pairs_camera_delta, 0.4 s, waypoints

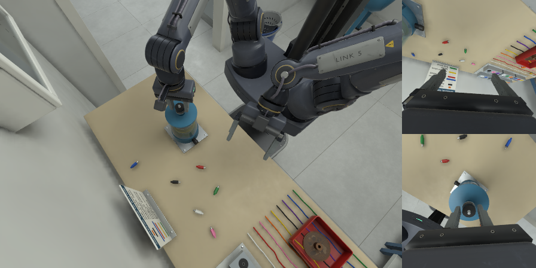R -72 -90 627, 3 39 92, -98 -16 10, 40. L 141 36 569, -31 81 50, 86 46 -22, 110. Base. Camera 746, -3 -39 -92

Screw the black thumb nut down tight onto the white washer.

R: position x=+0 y=+0 z=+0 rotation rx=-0.4 ry=-6.8 rz=-16.0 | L: position x=+0 y=+0 z=+0
